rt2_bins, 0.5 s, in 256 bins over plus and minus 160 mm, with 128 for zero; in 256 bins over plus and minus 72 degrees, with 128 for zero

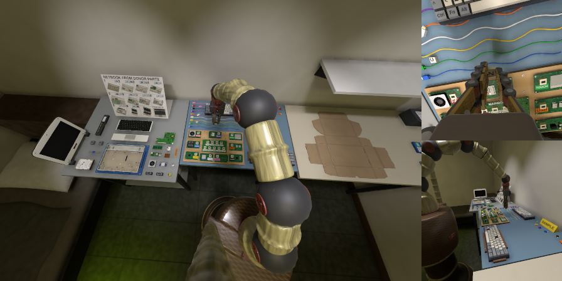R 554 450 86, 0 1 -100, 26 -97 -1, 14. Base. Camera 35 227 915, 40 20 -90, 46 -89 0

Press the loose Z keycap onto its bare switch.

0 101 27 128 128 128 82 236 128 128 128
